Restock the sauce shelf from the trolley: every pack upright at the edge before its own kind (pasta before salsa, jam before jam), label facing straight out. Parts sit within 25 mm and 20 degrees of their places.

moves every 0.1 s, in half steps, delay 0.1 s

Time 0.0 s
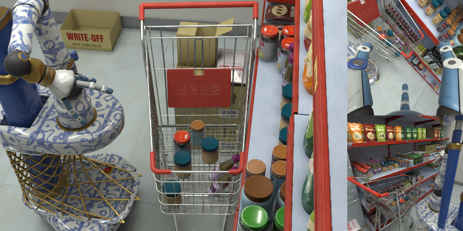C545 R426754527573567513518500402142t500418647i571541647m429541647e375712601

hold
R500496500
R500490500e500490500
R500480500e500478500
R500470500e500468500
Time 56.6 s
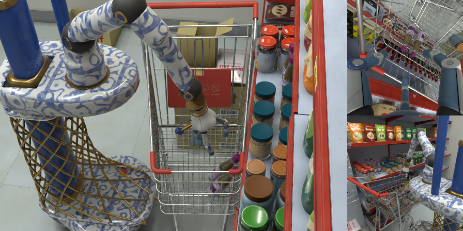C545 R516820536527596499512497599086t500450646i545525647m456525646e461688545

R506598504501494497500
R508588503499494498500
R508574503
R508560503
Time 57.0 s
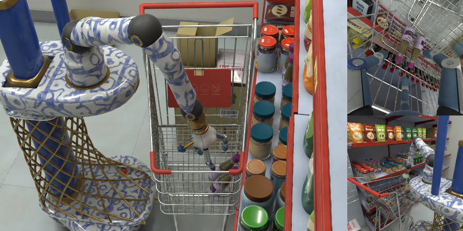C545 R517842537527596502507496600086t500450646i545525647m456525646e470705540

R507546501
R504524498
R500508500502500499500
hold
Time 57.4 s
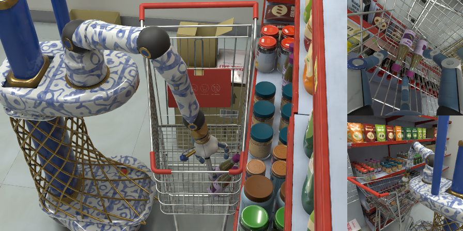C545 R518852537527596502506496600086t500450646i545525647m456525646e474714540

hold
R506516499t500503500i498499499m503499500
R512536501t500505500i493496499m505498500
R514550502t500505500i496498500
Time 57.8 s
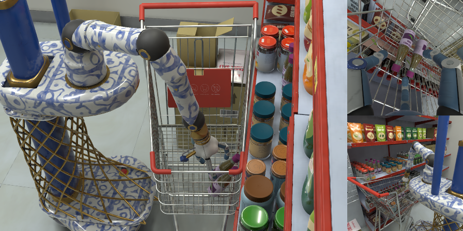C545 R519853537527596503506495600085t500450646i544525647m456525646e474715539

R516556501t500505500i495498500m504497500
R518560500t500505500i496498500m504497500
R518560500t500503500i495497500m504497500
R517558503t500512498i485491497m515491497
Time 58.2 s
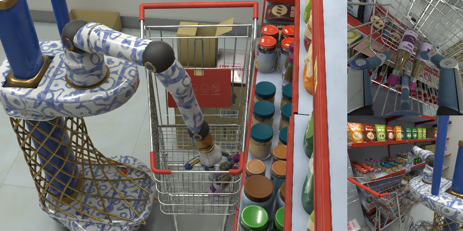C545 R523867538527596503506495600071t500457646i538522646m462522646e478731539

R514554502t500502500i497498500m503498500
R512544501t500499501i502501501m499501501
R509532500t500495501
R504516500
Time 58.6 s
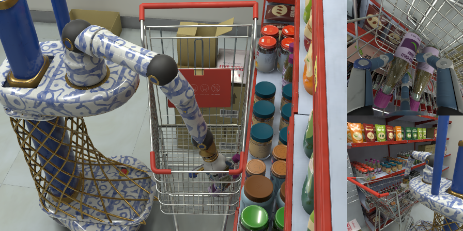C545 R525877538527596503506495600059t500461646i532518646m468519646e479740540

Rt500499500
hold
hold
Rt500503500i497498500m503498500
Rt500509500i492496500m508495500
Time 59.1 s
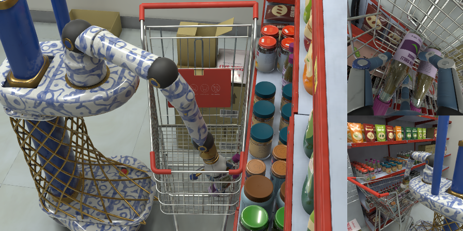C545 R526879538527596503506495600067t500459647i536520647m465521647e479742540

Rt500512500i489494500m511493500
Rt500512500i489494500m511493500
Rt500498500i498498500m511493500
Rt500510496i487491494m512493494
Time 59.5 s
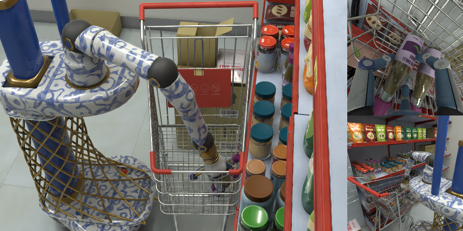C545 R526879538527596503506495600051t500467648i529518648m472516648e479742540

Rt500521491i475483487m524486487
Rt500532486i467479480m531482479
R502498499i471478482m529481482
R501488502i475476483m526480483
